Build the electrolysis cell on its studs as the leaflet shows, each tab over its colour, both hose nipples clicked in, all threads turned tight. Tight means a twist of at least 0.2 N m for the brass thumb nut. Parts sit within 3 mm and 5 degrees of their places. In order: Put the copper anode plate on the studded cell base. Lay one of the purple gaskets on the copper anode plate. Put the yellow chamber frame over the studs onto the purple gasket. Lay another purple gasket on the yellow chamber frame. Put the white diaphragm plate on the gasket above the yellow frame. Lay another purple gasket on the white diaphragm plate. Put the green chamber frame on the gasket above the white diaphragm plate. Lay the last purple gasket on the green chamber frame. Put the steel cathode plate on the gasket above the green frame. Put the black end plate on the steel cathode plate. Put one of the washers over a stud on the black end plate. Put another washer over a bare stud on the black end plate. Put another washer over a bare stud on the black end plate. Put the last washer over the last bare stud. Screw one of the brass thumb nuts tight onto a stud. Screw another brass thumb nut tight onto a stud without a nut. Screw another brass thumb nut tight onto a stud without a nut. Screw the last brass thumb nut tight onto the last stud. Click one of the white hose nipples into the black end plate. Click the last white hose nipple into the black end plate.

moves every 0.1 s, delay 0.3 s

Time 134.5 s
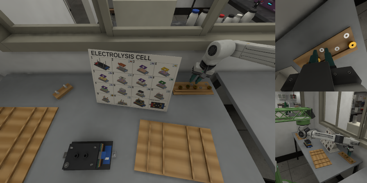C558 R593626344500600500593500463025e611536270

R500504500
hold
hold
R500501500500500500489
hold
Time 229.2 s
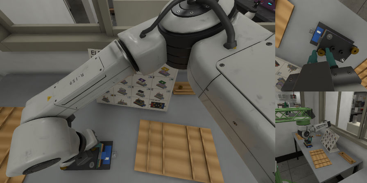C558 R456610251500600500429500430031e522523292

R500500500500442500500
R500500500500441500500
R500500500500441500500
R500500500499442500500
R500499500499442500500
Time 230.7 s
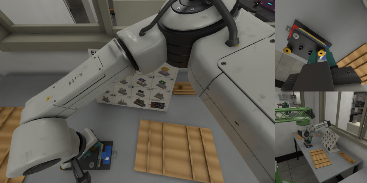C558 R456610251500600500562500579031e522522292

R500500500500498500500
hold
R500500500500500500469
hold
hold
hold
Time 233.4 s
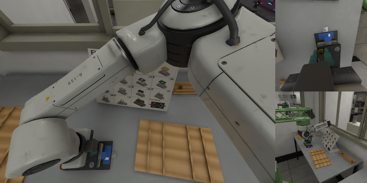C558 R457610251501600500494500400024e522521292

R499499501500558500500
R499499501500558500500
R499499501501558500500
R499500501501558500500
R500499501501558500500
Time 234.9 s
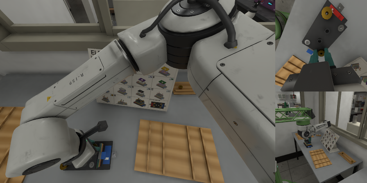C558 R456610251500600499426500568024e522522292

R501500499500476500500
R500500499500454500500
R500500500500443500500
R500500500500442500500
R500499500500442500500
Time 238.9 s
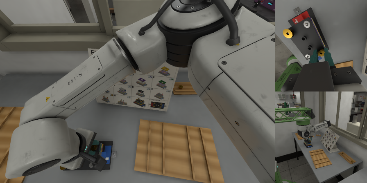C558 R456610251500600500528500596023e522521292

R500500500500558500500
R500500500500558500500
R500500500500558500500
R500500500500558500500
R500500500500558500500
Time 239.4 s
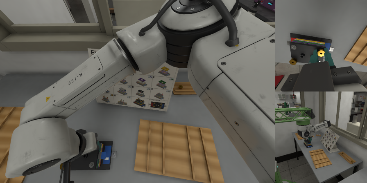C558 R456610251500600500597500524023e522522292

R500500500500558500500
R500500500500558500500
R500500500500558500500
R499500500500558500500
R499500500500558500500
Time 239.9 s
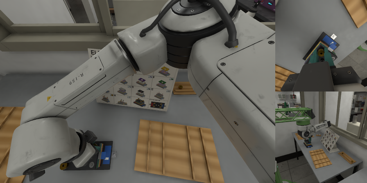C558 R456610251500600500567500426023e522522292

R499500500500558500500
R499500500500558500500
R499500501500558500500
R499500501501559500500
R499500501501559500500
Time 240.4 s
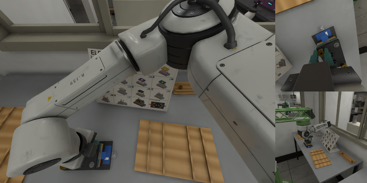C558 R456610251500600500466500406023e522523292

R499500501501558500500e499497500
R500500501501558500500
R500500501500556500500
R500500501500542500500
R500500501501528500500
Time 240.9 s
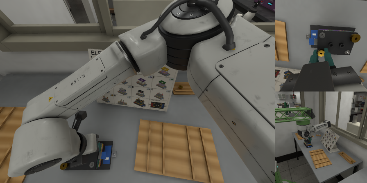C558 R456610251500600500401500486023e522523292

R500500501501521500500
R500500501500519500500
R500500501500519500500
R500500501500518500500
R500500501500512500500
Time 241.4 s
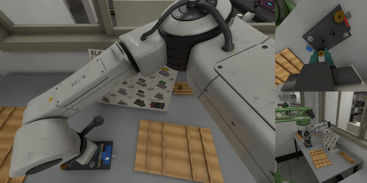C558 R456610251500600500412500547023e523524292

hold
hold
R500500500
hold
hold
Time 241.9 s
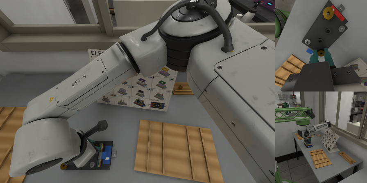C558 R456610251500600500424500565023e523524292

hold
hold
hold
hold
hold
R500500500500500500510
R500500500500500500508
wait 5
R500499500500485500500
R501499500500462500500
R501499501500447500500
R500500500501443500500
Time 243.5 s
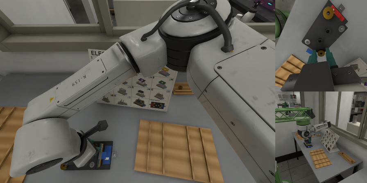C558 R456611251500600500424500565031e523524292

R500500500501443500500
R500500500500443500500
R500499500500443500500
R500499500500443500500
R500500500500442500500
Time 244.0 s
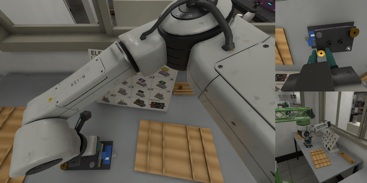C558 R456610251500600500402500481031e522523292

R500500500500442500500
R500500500500443500500
R501499500500443500500
R501500500500443500500
R500500500500443500500
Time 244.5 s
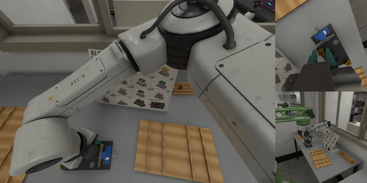C558 R456610251500600500470500404031e522523292

R500500500500443500500
R500499500500443500500
R500500499500443500500
R500500499500442500500
R500500500500442500500
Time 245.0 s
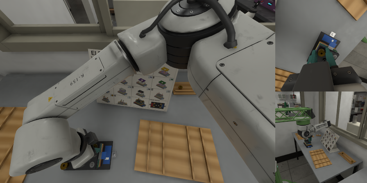C558 R456610252500600500569500428031e522522292

R500499500500443500500
R500499500500443500500
R500500500500443500500
R500500500500458500500
R500500500500481500500
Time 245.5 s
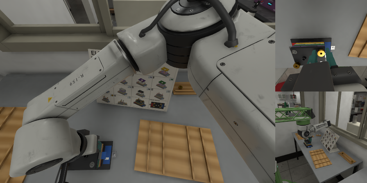C558 R456610251500600500596500526031e522522292

hold
hold
R500499500500500500469
hold
hold
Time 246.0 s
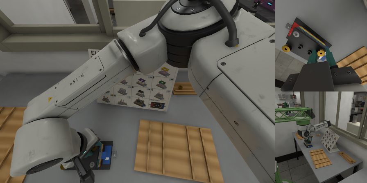C558 R456610251500600500565500576031e522522292

hold
hold
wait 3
R501500500500506500500
R501500500500527500500
R501500500500548499500
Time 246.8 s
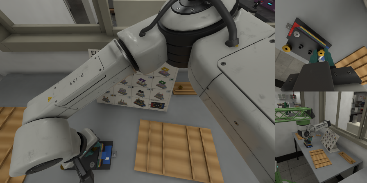C558 R456610251500600500565500576023e522522292

R501500500500557499500
R500500500500559500500
R500500500500559500500
R500500500500559500500
R500500500500560500500
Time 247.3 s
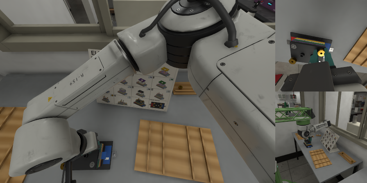C558 R456610251500600500596500527023e522522292

R500500500500560500500
R500500500500559500500
R500500500500559500500
R500500500500560500500
R500500500500560500500
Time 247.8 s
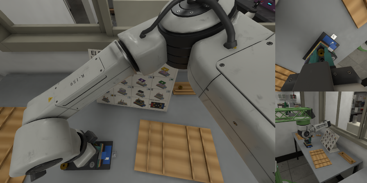C558 R456610251500600500568500427023e522523292

R500500500500559500500
R500500500500559500500
R500500500500560500500e500500500
R500500500500560500500
R500500501500560500500
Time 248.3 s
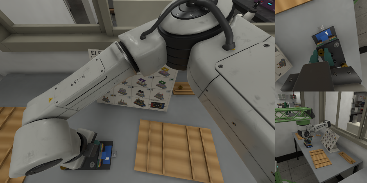C558 R457610251500600500466500406023e522523292

R500500501500560500500
R500500501500560500500
R500500501500554500500
R500500500500533500500
R500500499500512500500
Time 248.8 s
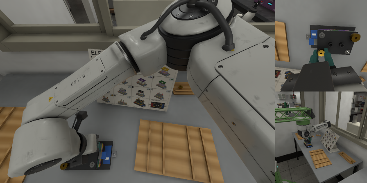C558 R456610251500600500401500488023e523524292

hold
R500500500500501500500
R500500499500501500510
R500500499500501500509
hold
hold
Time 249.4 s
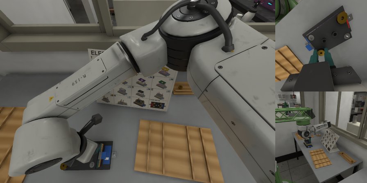C558 R456610251500600500407500538023e523524292

R500500500
hold
R501497500
R503487501
R507479503500499500500
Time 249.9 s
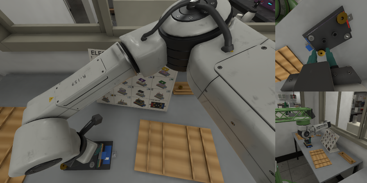C558 R456610251500600500408500538032e523524292

R518481507500494500500
R529489512500489500500
R541496517500484500500
R548501519500480500500
R552503520500479500500
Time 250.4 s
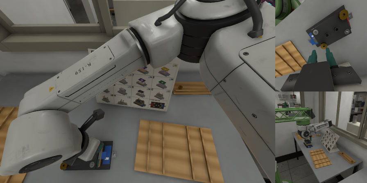C558 R462603253500600500405500533032e528520293

R552503521500478500500
R552504521500478499500
R552506520500478499500
R551506521500478500500e556490485
R552506521500478500500
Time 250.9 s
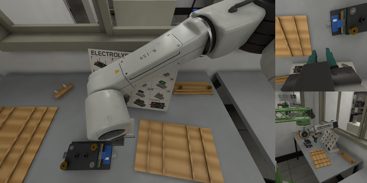C558 R488604264499600500400499495032e557516294

R552506521500478500500
R552507521500478500500
R551506521500478499500
R551506521501478499500
R551506521500477500500
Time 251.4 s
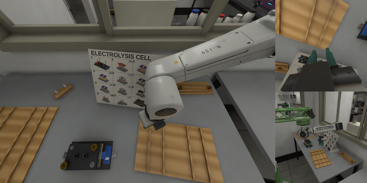C558 R517608275499600500410499456032e587512285

R552506521500477500500
R551507523500478500500
R549507526500478500500
R548507528500478500500
R547506529500477500500
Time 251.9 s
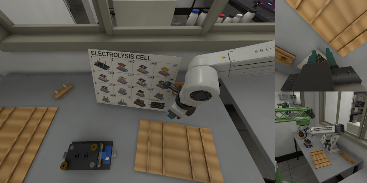C558 R545611286500600500436500423032e610509269

R546506530501477500500
R546506531501478500500
R546507532500478500500
R546507532500477499500
R545506532500477500500
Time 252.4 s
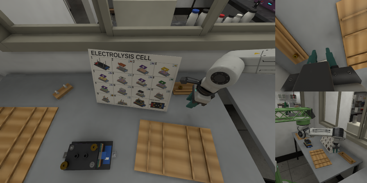C558 R570615302500600500472500404032e622512256

R545506531500478500500
R546507531501478500500
R545506532501477500500
R544506531501478499500
R541506528501480499500
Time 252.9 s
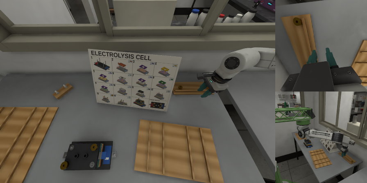C558 R595619319499600499513499401032e625521252

R532504523500486500500
R522503516500492500500
R510501508
R503500502501499499500
hold
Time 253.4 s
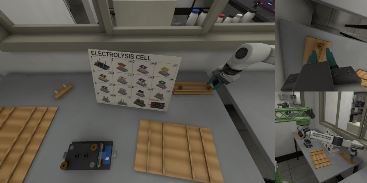C558 R617622333499600499545500411032e623531256

hold
R500508500
R500516500
R499516500
R499510500
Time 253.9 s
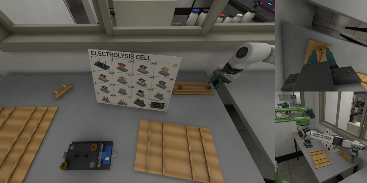C558 R618622334500600500546500411032e622533258

R500504500
hold
hold
R500500500500500500468
hold
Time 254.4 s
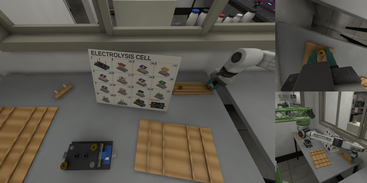C558 R618628334500600500546500411032e621537258

hold
hold
hold
hold
R500494500
R499485499
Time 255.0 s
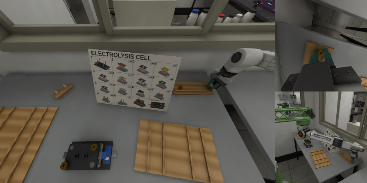C558 R618628334500600500546500411023e621537258

R494478496500498500500
R486477490500494500500
R476481483500490500500
R466488477500487500500
R459493473499484500500
R457494471499482500500
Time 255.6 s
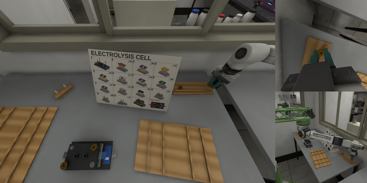C558 R615621332500600500550500413023e623531256

R456493470499481501500
R456493470499481501500
R456494470500482500500
R455494470500482500500
R455493470499482501500
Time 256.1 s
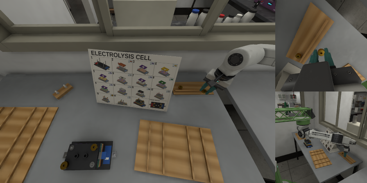C558 R594616318500600500573500432023e626522251

R456493471499481501500
R456493471500481500500
R456493470500482500500
R456493470499482500500
R455494471499482500500
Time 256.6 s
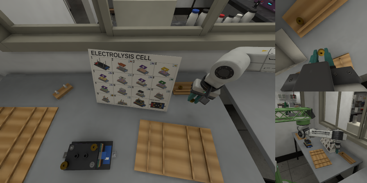C558 R570613302500600500592500461023e624516253

R454494473500482500500
R454493475500482500500
R452493478500482500500
R450494480499482500500
R450494482499481500500
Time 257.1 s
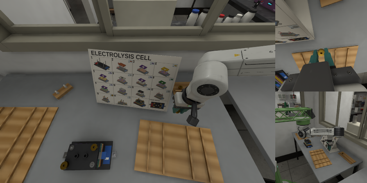C558 R546609287500600500600500495023e615513264

R450493484500481501500
R449493484500482501500
R449493484500482500500
R449493485500482500500
R450494485500482500500
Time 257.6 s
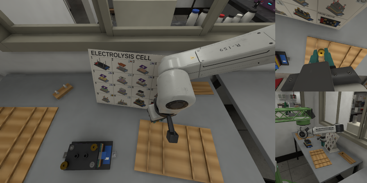C558 R519606277500600500596500529023e594513282

R449494484500482501500
R449495484500482501500
R449496484500482500500
R449497484500481500500
R449498484500481501500
